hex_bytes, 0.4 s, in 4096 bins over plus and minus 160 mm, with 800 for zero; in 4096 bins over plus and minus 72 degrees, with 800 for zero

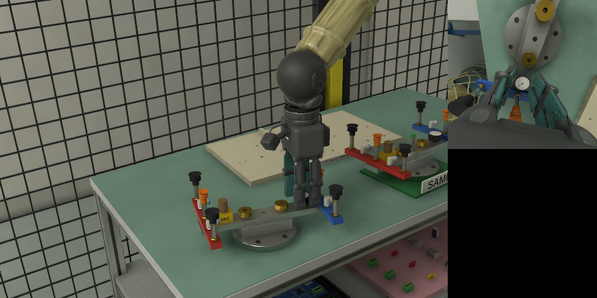R 117 493 882, 0 100 0, -25 0 97, 37. Base. Camera 570, -3 41 91, 100 7 0

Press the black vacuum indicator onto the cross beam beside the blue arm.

8067FE7737FF7FA802AB7800800800
